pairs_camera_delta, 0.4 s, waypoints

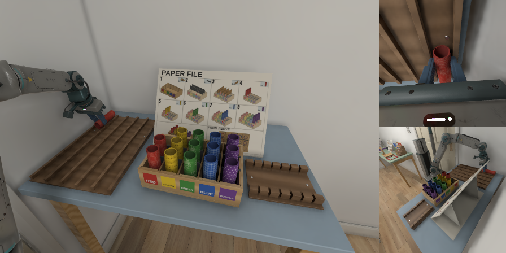R -411 -25 789, 7 60 80, -98 -10 16, 29. Camera 427, -1 -84 -54

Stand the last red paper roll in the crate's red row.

position x=+19 y=-40 z=-49 rotation rx=-7.0 ry=-2.6 rz=-6.9 grip=-6
